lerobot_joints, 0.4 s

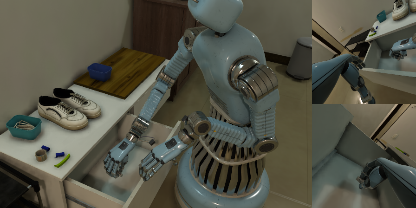R joints 28 38 -42 88 -3 -21 40, 530 -103 281, 0 -1 -100, 88 48 0, 10, tips 16 74 126, 25 101 128, 7 100 128, -11 97 123, -27 98 106. L joints -4 -2 -20 144 -19 -75 10, 417 101 483, -14 0 -99, -99 0 14, 108, tips 16 -23 126, 25 -155 127, 6 -155 127, -11 -156 122, -28 -156 103. Torso joints 81. Camera 744 780 1296, -33 -76 -56, -93 35 6
{"right_j1.pos": 27.6, "right_j2.pos": 38.0, "right_j3.pos": -42.4, "right_j4.pos": 88.4, "right_j5.pos": -3.0, "right_j6.pos": -21.3, "right_j7.pos": 39.8, "right_grip.pos": 10, "right_thumb_x.pos": 15.9, "right_thumb_y.pos": 73.9, "right_thumb_z.pos": 126.0, "right_index_x.pos": 24.9, "right_index_y.pos": 101.4, "right_index_z.pos": 127.6, "right_middle_x.pos": 6.5, "right_middle_y.pos": 99.9, "right_middle_z.pos": 127.8, "right_ring_x.pos": -11.3, "right_ring_y.pos": 97.3, "right_ring_z.pos": 122.8, "right_little_x.pos": -27.3, "right_little_y.pos": 97.6, "right_little_z.pos": 106.2, "left_j1.pos": -4.4, "left_j2.pos": -1.9, "left_j3.pos": -20.3, "left_j4.pos": 143.8, "left_j5.pos": -19.3, "left_j6.pos": -75.1, "left_j7.pos": 9.6, "left_grip.pos": 100, "left_thumb_x.pos": 16.1, "left_thumb_y.pos": -22.9, "left_thumb_z.pos": 126.4, "left_index_x.pos": 24.9, "left_index_y.pos": -155.2, "left_index_z.pos": 127.3, "left_middle_x.pos": 6.5, "left_middle_y.pos": -155.1, "left_middle_z.pos": 127.3, "left_ring_x.pos": -11.4, "left_ring_y.pos": -155.8, "left_ring_z.pos": 122.4, "left_little_x.pos": -28.0, "left_little_y.pos": -155.7, "left_little_z.pos": 103.1, "t1.pos": 81.3}

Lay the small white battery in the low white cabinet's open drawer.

{"right_j1.pos": 31.1, "right_j2.pos": 27.3, "right_j3.pos": -40.6, "right_j4.pos": 63.6, "right_j5.pos": -7.4, "right_j6.pos": -5.6, "right_j7.pos": 37.4, "right_grip.pos": 0, "right_thumb_x.pos": 16.2, "right_thumb_y.pos": 77.6, "right_thumb_z.pos": 124.8, "right_index_x.pos": 24.5, "right_index_y.pos": 98.6, "right_index_z.pos": 127.1, "right_middle_x.pos": 6.4, "right_middle_y.pos": 97.7, "right_middle_z.pos": 127.3, "right_ring_x.pos": -11.3, "right_ring_y.pos": 97.5, "right_ring_z.pos": 122.5, "right_little_x.pos": -27.2, "right_little_y.pos": 97.5, "right_little_z.pos": 106.1, "left_j1.pos": -4.4, "left_j2.pos": -1.9, "left_j3.pos": -20.3, "left_j4.pos": 143.8, "left_j5.pos": -19.3, "left_j6.pos": -75.1, "left_j7.pos": 9.6, "left_grip.pos": 100, "left_thumb_x.pos": 16.1, "left_thumb_y.pos": -22.9, "left_thumb_z.pos": 126.4, "left_index_x.pos": 24.9, "left_index_y.pos": -155.2, "left_index_z.pos": 127.3, "left_middle_x.pos": 6.5, "left_middle_y.pos": -155.1, "left_middle_z.pos": 127.3, "left_ring_x.pos": -11.4, "left_ring_y.pos": -155.8, "left_ring_z.pos": 122.5, "left_little_x.pos": -28.0, "left_little_y.pos": -155.7, "left_little_z.pos": 103.1, "t1.pos": 81.3}
